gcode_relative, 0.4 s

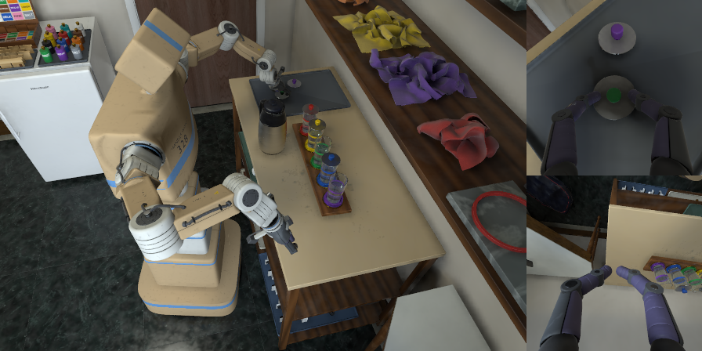R 464 -381 274, 41 14 -90, -33 94 0, 5, tips 0 -11 146, 0 10 147. L 445 618 31, 30 52 -80, 87 -49 0, 40, tips 0 29 146, 0 -28 147. Base. Camera 383 -909 1205, -1 64 -77, 100 3 2

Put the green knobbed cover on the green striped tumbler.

T1 G91 G1 X0.0 Y0.0 Z0.0 A0.0 B0.0 C0.0 S4.7
T2 G91 G1 X0.2 Y-0.4 Z-0.9 A0.0 B0.0 C0.0 S29.5
T2 M100 (thumb) 0.0 -5.5 0.0
T2 M100 (index) 0.0 5.8 0.0
